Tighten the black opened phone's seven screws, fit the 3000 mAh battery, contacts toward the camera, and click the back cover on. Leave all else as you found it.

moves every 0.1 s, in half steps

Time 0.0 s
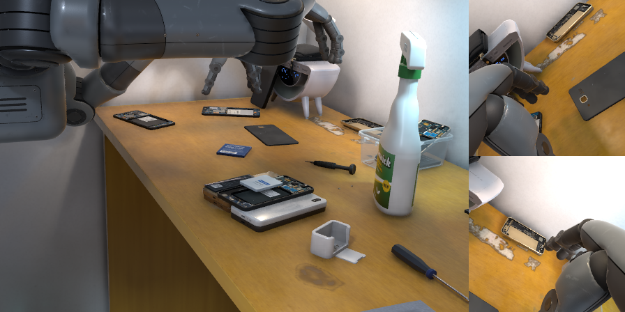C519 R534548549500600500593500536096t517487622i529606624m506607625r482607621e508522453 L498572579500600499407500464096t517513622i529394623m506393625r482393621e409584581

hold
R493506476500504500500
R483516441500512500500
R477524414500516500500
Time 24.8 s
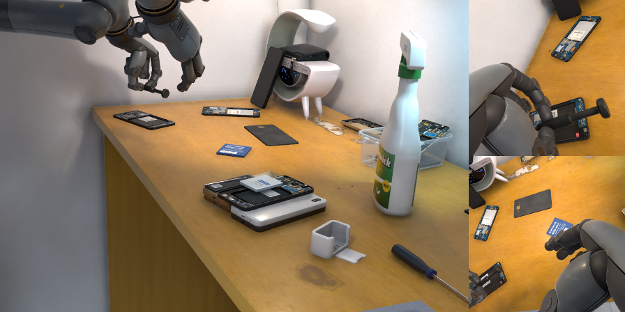C519 R467540509454545577578562511096t517487622i529606623m506607625r482607621e459456398 L451572564500600500463500407000t517466607i525446609m506455564r486457556e352526554

R505446538530580589500
R520450529529584593500
R530458520528586597500
R537468509526588599500
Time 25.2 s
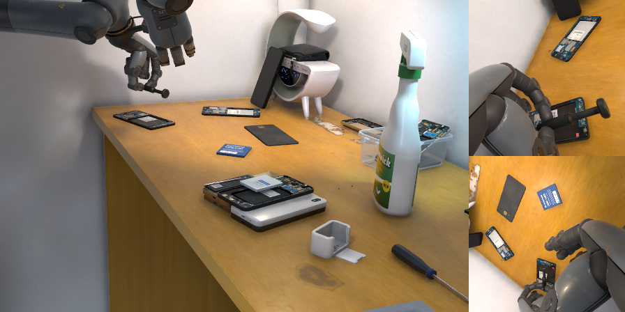C519 R473529515495506600519598495096t517487622i529606623m506607625r482607621e457457396 L451572564500600500463500407000t517466607i525446609m506455564r486457556e352526554

R542482496523588600500
R543496485523590602500
R541512475521590604500
R533522467517588603500
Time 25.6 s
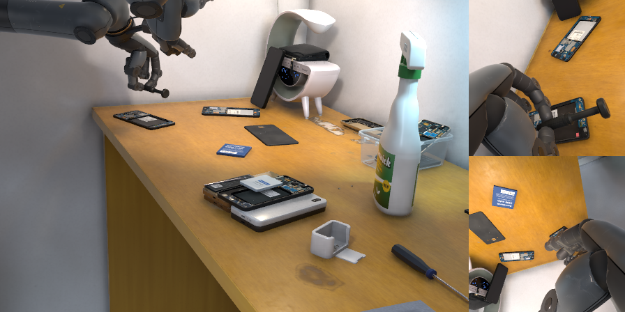C519 R484530511555512583450584521096t517487622i529606623m506607625r482607621e455459393 L451572564500600500463500407000t517466607i525446609m506455564r486457556e352526554

R524532460515586600500
R512540458514586596500
R500544455511584593500
R488544454507580590500
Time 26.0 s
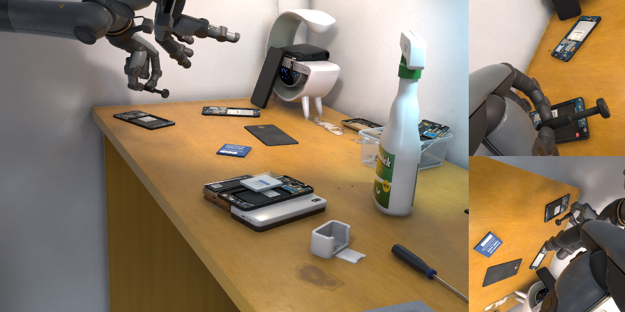C519 R487540500572554542434535567096t517487622i529606623m506607625r482607621e453459391 L451572564500600500463500407000t517466607i525446609m506455564r486457556e352526554

R480544456507574584500e490500491
R472542461504570577500e488508489
R468538463503566573500e489504487
R465532467501560566500e492498492
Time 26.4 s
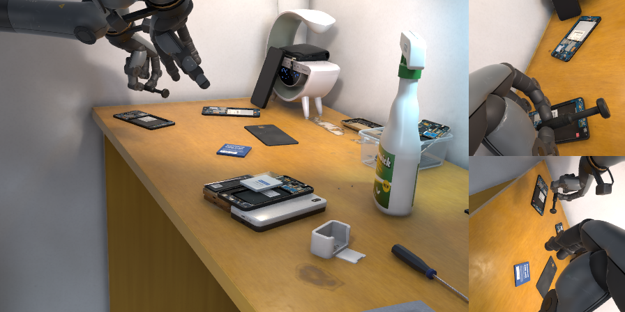C519 R481549492549586516462505592096t517487622i529606623m506607625r482607621e451460389 L451572564500600500463500407000t517466607i525446609m506455564r486457556e352526554

R463526473498554559500e493500494
R464520477498548551500
R467516482498540543500
R473514485498532534500
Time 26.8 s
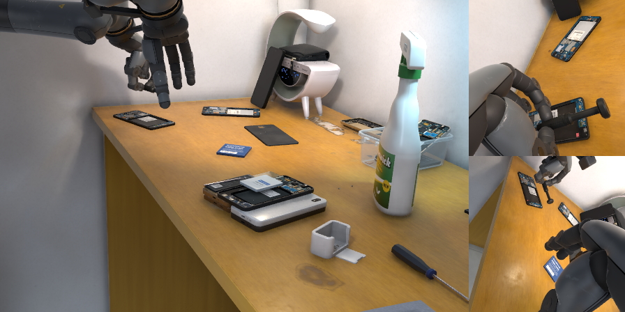C519 R471554485513599502500498600096t517487622i529606623m506607625r482607621e449459387 L451572564500600500463500407000t517466607i525446609m506455564r486457556e352526554

R478510489497524528500
R485506492499518520500
R491502496500510510500
R496500499499504504500
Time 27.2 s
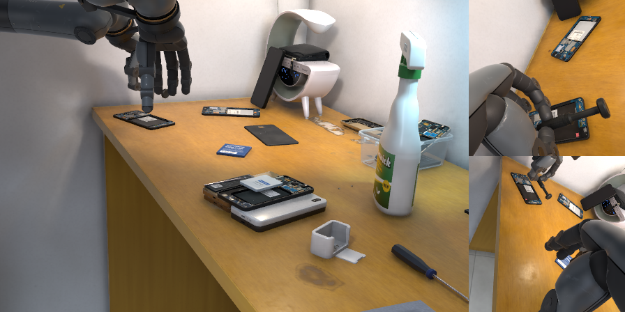C519 R468556484500600500512500599096t517487622i529606623m506607625r482607621e449458387 L451572564500600500463500407000t517466607i525446609m506455564r486457556e352526554

R498500500
R500500500
hold
hold
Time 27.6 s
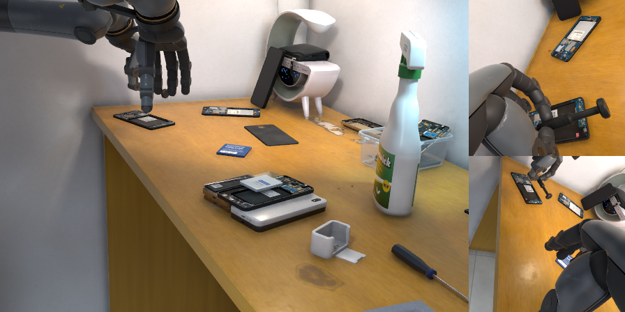C519 R468556484500600500512500599096t517487622i529606623m506607625r482607621e449458387 L451572564500600500463500407000t517466607i525446609m506455564r486457556e352526554

hold
hold
hold
hold
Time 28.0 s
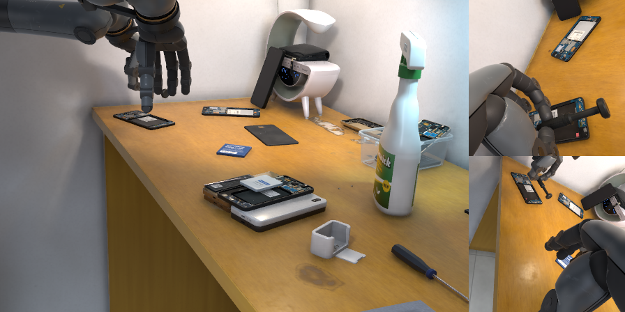C519 R468556484500600500512500599096t517487622i529606623m506607625r482607621e449458387 L451572564500600500463500407000t517466607i525446609m506455564r486457556e352526554

hold
hold
hold
hold
